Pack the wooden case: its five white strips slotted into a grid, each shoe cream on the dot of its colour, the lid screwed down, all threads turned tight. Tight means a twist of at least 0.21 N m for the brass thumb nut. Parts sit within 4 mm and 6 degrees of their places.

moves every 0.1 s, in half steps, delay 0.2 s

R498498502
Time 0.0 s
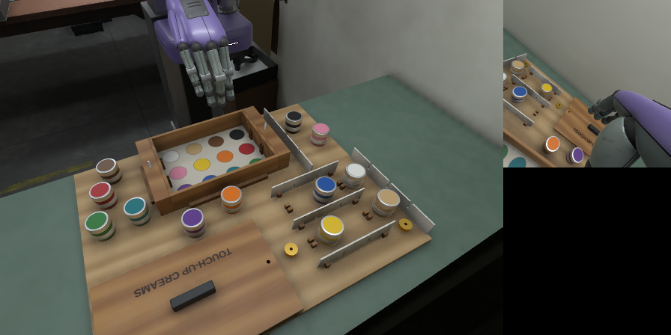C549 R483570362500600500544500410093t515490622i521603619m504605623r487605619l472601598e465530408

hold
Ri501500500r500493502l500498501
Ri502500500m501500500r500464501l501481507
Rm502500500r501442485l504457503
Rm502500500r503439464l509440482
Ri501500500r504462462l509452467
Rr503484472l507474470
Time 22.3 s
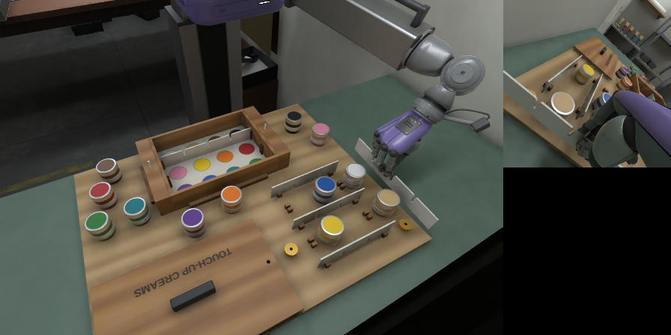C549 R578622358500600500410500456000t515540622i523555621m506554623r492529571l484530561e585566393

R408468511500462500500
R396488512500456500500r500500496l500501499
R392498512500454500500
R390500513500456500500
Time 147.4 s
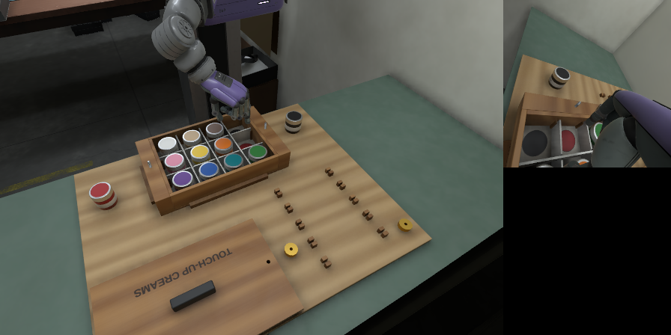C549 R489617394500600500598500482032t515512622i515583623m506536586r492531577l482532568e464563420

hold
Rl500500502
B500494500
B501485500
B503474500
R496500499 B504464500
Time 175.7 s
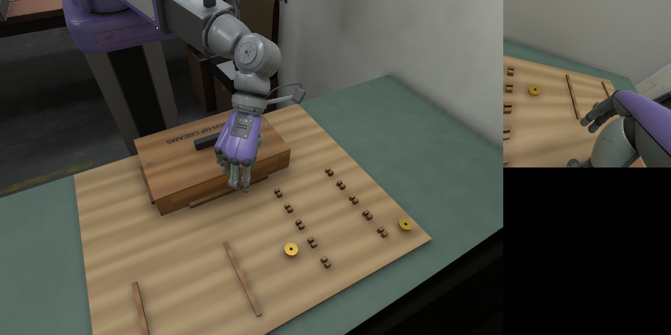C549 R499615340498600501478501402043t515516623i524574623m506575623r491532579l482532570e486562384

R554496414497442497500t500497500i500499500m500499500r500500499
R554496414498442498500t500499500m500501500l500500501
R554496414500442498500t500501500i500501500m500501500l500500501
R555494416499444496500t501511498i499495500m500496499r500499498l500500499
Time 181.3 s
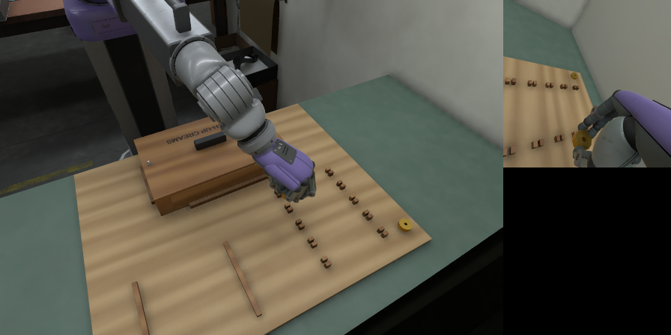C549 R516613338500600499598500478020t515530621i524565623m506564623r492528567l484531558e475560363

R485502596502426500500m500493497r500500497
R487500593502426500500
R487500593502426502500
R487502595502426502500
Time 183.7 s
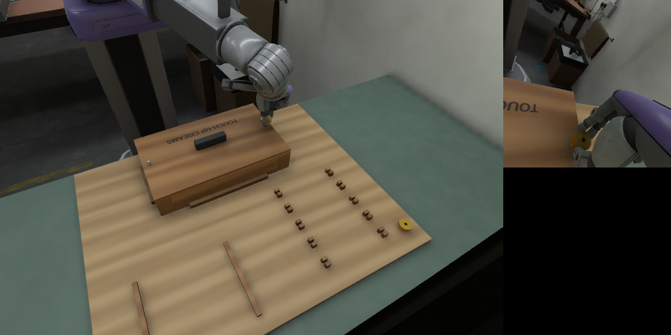C549 R510619397500600500518500598020t515529622i524565623m506564622r492529564l483531557e491566387

Rt503514495m500495498
Rt502513496
Ri499492498
Rt501509497i499493498m499497499
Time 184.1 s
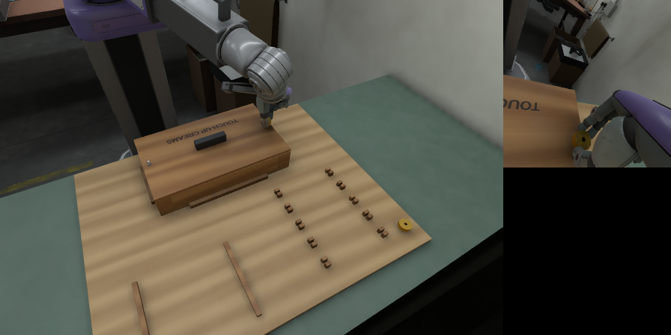C549 R510621397500600500518500598020t516530622i524565623m506564622r492529564l483531557e491567387

R496502501
R496506501500504500500
R498504500500528500500i499493499m500497499
R498500500500554500500t502511497
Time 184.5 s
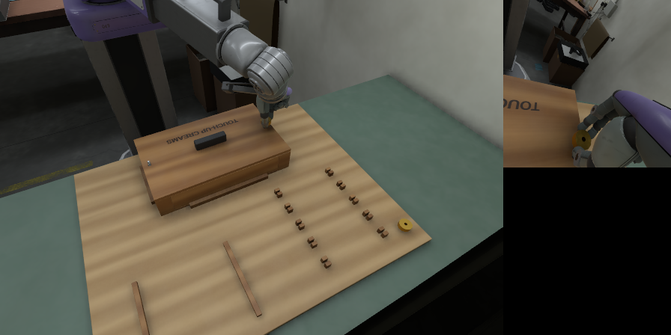C549 R510621397500600500519500598020t515529622i524565623m506564622r492529564l483531557e491567387

R498500500500580500500t502512497i498492499m500496499
R498500500500600500500t503514496i498492498
R496500501500610498500
R496500501500610498500
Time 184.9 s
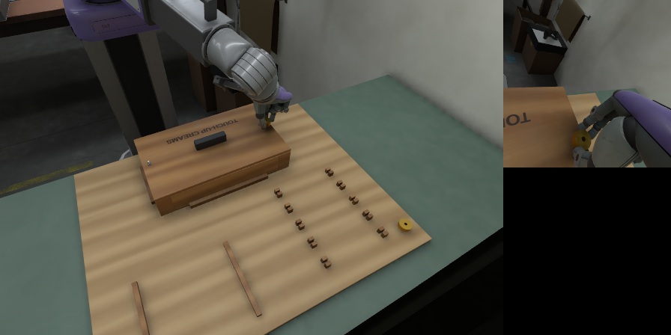C549 R510622397499600500561501580019t515530622i524564623m506563622r492529564l483531557e478567393

R496500501500610498500t503515495
R497500503498610498500
R497500503498608498500
R498500502498604498500
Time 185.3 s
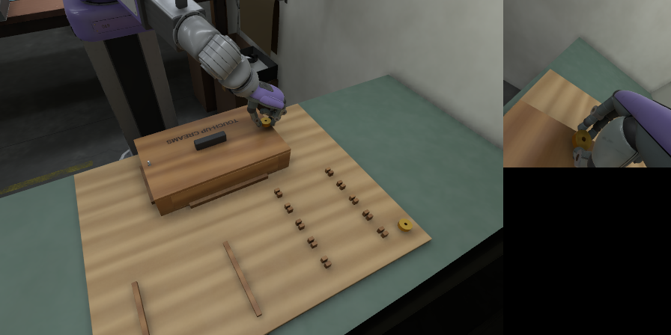C549 R509622397499600501600501509019t514530621i524565623m506563622r492529564l483531557e466567411

R498500502498602498500t505514496i498491498m500495498
R498500502498596500500
R500500502498596500500
R500500502498598500500
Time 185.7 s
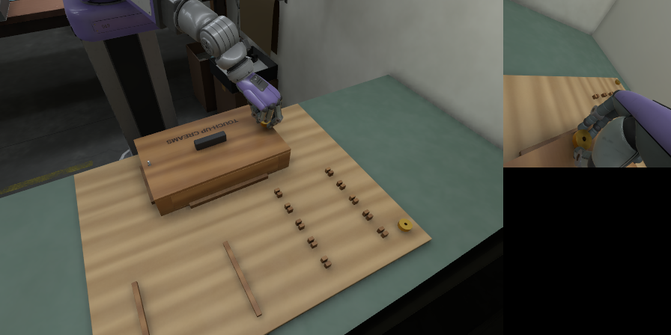C549 R509622397500600501578501438019t514530621i524565623m506563622r492529564l483531557e468566428

R500500502498602500500
R500500500498606502500
R500500500498610502500
R500500500498612502500
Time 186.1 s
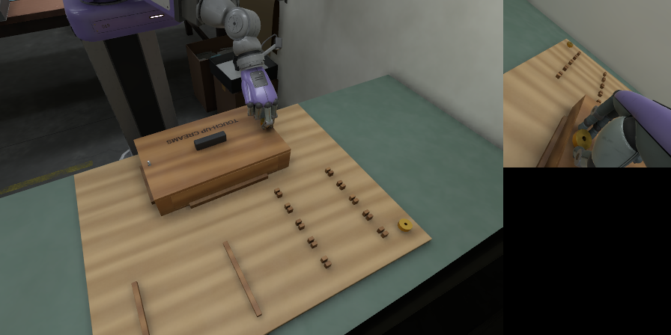C549 R509622397501600501516501401019t515530621i523565623m506563622r492529564l483531557e482566437

R500500500498610502500
R500500500500610502500
R500500500500610502500
R500500498500610502500
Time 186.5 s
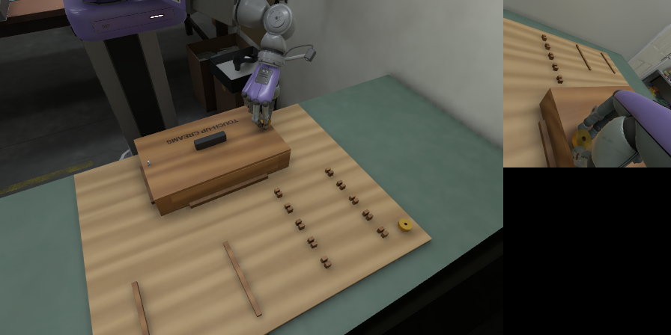C549 R509622397501600500439501421019t515530622i523565623m506563622r492529564l483531557e503567432

R500500498503604503500t502507498i499494499m500498499r500500499
R500500498503584503500t500501500i500499500m500499500r500500499l501500500
R500498498502558502500t500499500i500501500m500501500r499500500l500500499
R498498498502530500500i500501500m500501500r499500500l499500500
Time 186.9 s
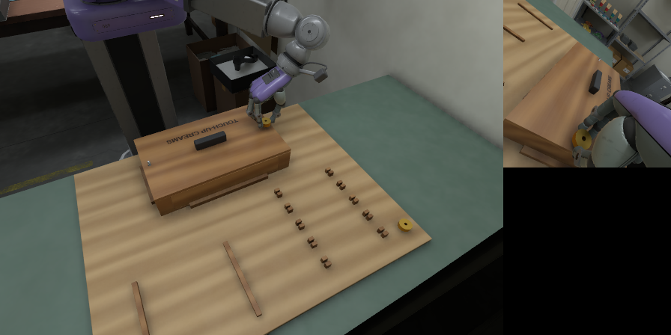C549 R509622397501600499401500486020t515530622i523565623m506563622r493529564l483531557e515568416

Rt501499500i500501500m500501500r500500499l500500501
R498498500i500502500m500501500r501500500
Rt501496500i500505500m500505500l501500500
Rt501494500i500506500m500507500r500500503l500500506
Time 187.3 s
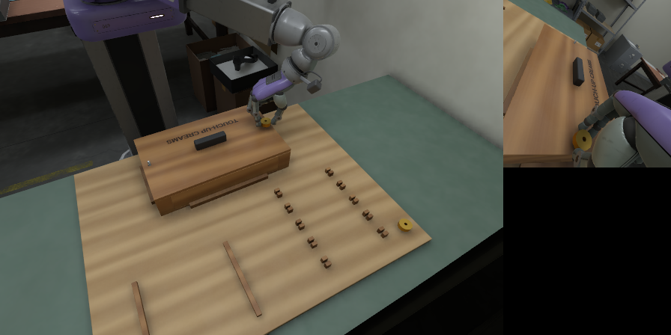C549 R509622397500600500400500506023t514528622i524567623m506565622r492529564l483531556e516568413

Rr499501510l500500509
Rm501503500l500500506
R498498500500496500500t500499500l500501507
R498498500500474500500r499501503l500501506
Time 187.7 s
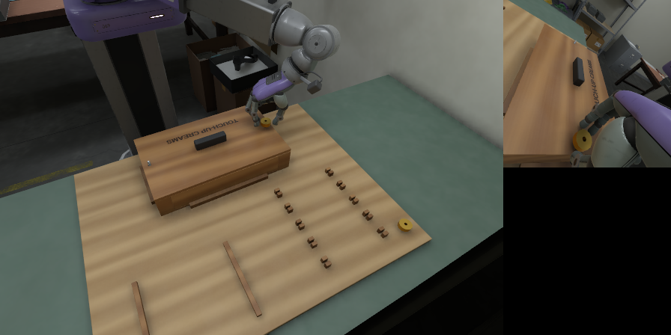C549 R509622397500600500400500506035t515522622i524573623m506572622r492529571l483531563e516568413

R498498500500448500500m500501500r499502504l500501506
R496496501500422500500t500501500r500501502l500501502
R496496501498402500500r500501501l500501502
R496496501498392498500
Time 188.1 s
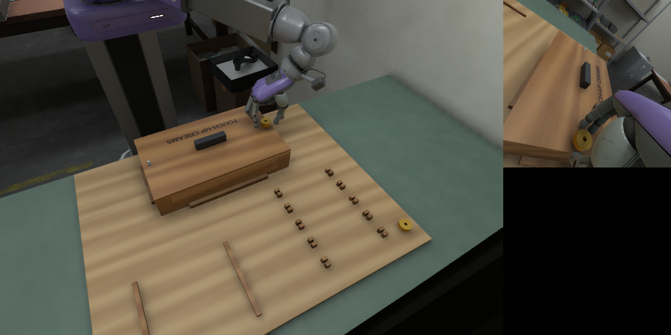C549 R510622397500600500402500479036t515522622i524573623m506573623r491531577l482532569e513567421

R496496501500390498500
R498498498500390500500l500500501
R498498498498388498500
R498498500498390498500
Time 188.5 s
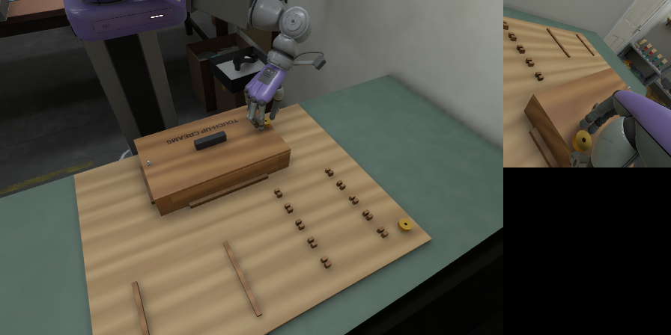C549 R509622397500600501446501416036t515522622i524573623m506573623r491532578l482532570e497567435

R496496501500392498500
R496498499500392498500
R498498498499398496500
R498498498499402496500
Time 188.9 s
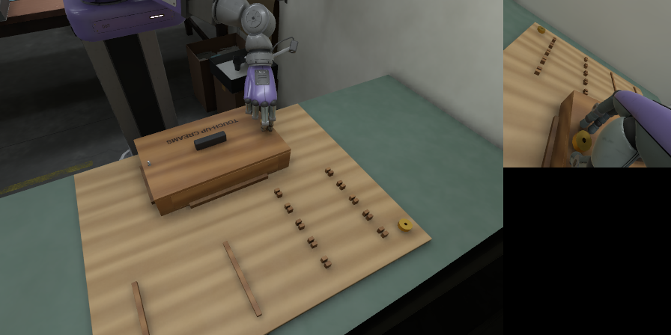C549 R509621397499600501525501403036t515523622i524573623m506573623r491532578l482532570e476566435

R498496498500404498500
R498496498502402498500
R499498496502400498500
R499498496502396498500
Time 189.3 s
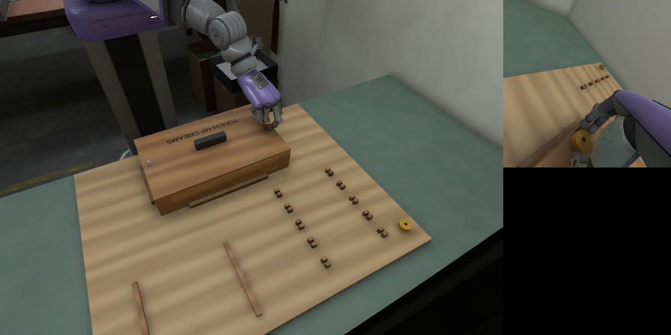C549 R509622397498600500584501445036t515523622i524573623m506573623r491532578l482532570e466566424

R500496498503392497500
R500496500503390497500
R500498500504390499500
R500498500502390500500
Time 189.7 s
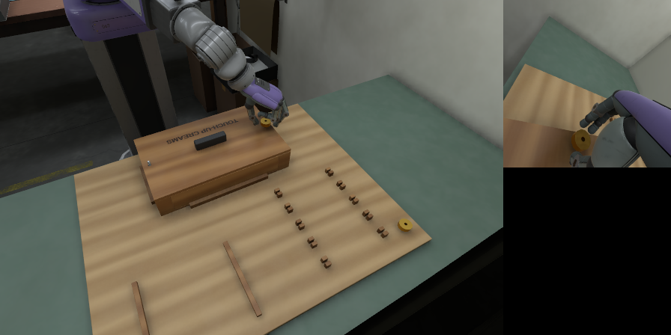C549 R509621396499600499598501521036t515523622i524573623m506573623r491532578l482532570e468567404

R498498498502390500500
R498498500502390502500t500503500i500495500m500498500
R498500500502390502500t500505500i500493500m500496500
R498500500502396502500i500493500
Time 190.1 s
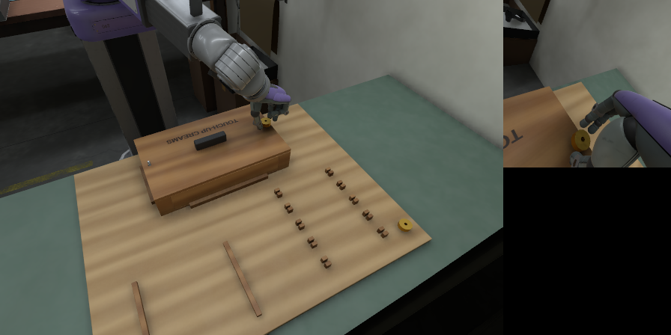C549 R510622397501600499552501585035t515523622i524573623m506573623r491532578l482532570e484567389

R498498500502414502500t500504500i500493499m500496500
R498496500502438502500t500504500i500493499m500496500
R498496500500468502500t500504500i500498500m500496500
Rt499499500m500496500
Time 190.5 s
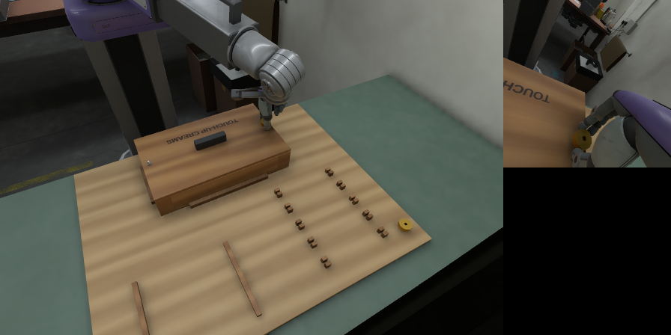C549 R510622397501600500485500599024t515528622i524566623m506568623r491532578l482532570e500568388

Rm500496501
Rt500503499i499495499m500499500
R498498500500510500500t501510498i499493499m500497499r500499497l501500499
R498498498500536500500t501515495i499490498m500495497r500499496l501499496
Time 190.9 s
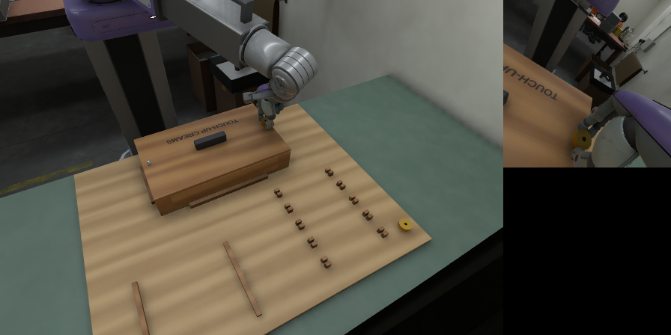C549 R510622397500600500477500597023t515528622i524566623m506565624r491532578l482532570e502568388

R498498498500564500500t502516495i498489498m500493497r500499496l502499496
R496498499500588500500i498488497r500499496l502499496
R496498501500602498500r500499496l502500496
R498498500500610498500r500499496l501499496
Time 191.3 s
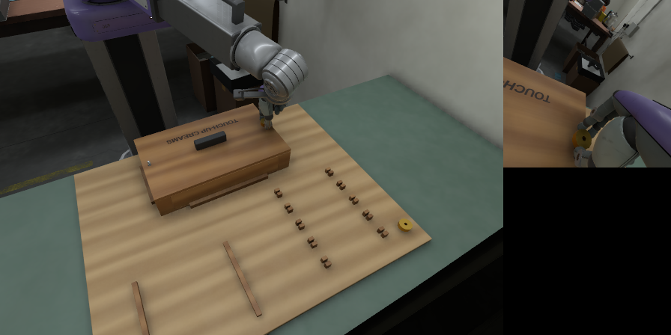C549 R510622397499600500510500600019t513531621i524565623m506564622r492531575l483531566e491568387

R498498500500612498500t504515495r500499496l501499496
R496498501500610498500i498489498r500499496l500499496
R496498501500610498500
R496498501500610498500t505516495r500499496
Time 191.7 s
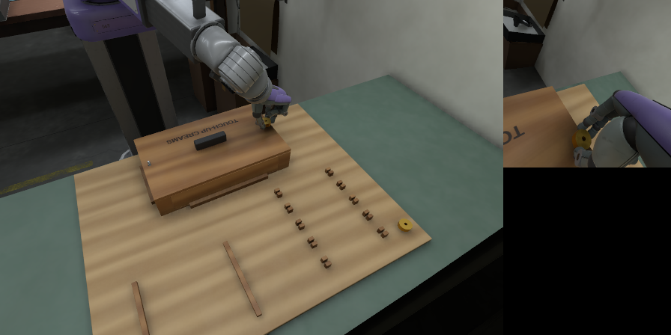C549 R510622397499600500579501562019t514530622i525564623m507563622r492529571l484530561e472567397

R496498501498610498500
R496498501498608498500m499495498r500500496l500501499
R496498501498602498500
R498498502498598498500
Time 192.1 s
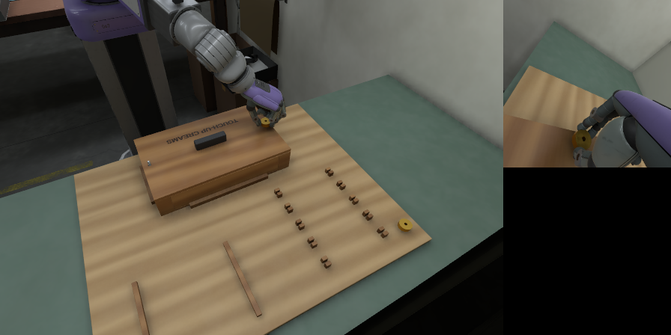C549 R509622396499600501599501484019t514530622i525564623m507563622r492528567l483530558e465567417

R498498502498594500500r500500497l501501500
R498498502498594500500
R498498502498596500500
R500498500498602500500
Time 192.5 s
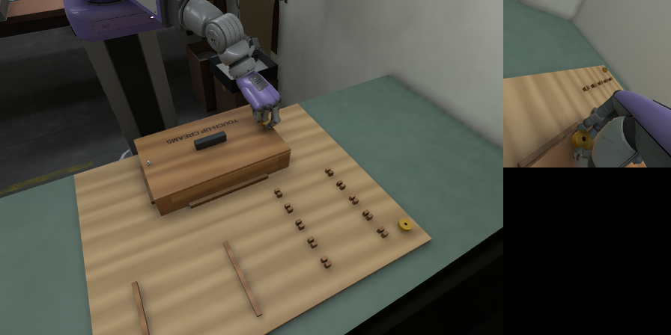C549 R509622397500600501564501423018t513530622i525564623m506563622r492529565l483531557e471566432

R500498500498608502500
R500498500498610502500t507517494m500496499
R500498500498612502500
R500498500498610502500
